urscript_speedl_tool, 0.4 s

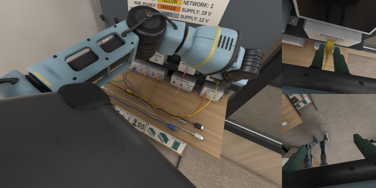R 417 208 -45, 0 100 0, 71 0 -70, 110. L 367 370 385, 30 81 50, 86 0 -51, 22. Base. Head 44 50. Camera 514, 0 77 64, 100 0 0

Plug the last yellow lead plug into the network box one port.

speedl(in_tool([0.000, 0.000, 0.000, 0.00, 0.00, 0.00]), a=5) # right
rq_move(0) # right
speedl(in_tool([-0.057, -0.111, -0.117, 0.30, 0.01, -0.37]), a=5) # left
rq_move(204) # left
set_base([0.000, 0.000, 0.000])
set_head([0.00, 0.00])
